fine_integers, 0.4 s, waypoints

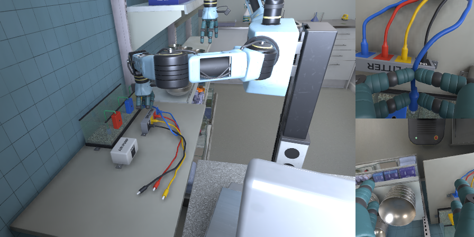R 317 -141 1246, 0 0 -100, 0 100 0, 112, tips 19 -66 131, 19 66 131, -19 66 131, -19 -66 131. L 500 208 1008, -3 -1 -100, -27 96 0, 0, tips 19 7 107, 19 -8 108, -19 -12 107, -19 10 107. Base. Camera 51 945 1465, 33 -79 -51, -93 -36 -5
31718,-14087,124557,-12,-31402,18,11170,1857,-6586,13115,1857,6570,13121,-1857,6570,13121,-1857,-6571,13121,49997,20765,100838,4248,-30769,23,0,1855,677,10748,1857,-774,10773,-1857,-1215,10709,-1857,1000,10709,0,0,0

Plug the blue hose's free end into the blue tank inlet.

31711,-14101,124537,-11,-31388,-4,11170,1857,-6583,13116,1857,6567,13122,-1857,6567,13122,-1857,-6567,13122,52930,18594,99178,2395,-31016,90,0,1849,-660,9617,1857,1159,8879,-1857,702,8995,-1857,-880,8997,13,5,0
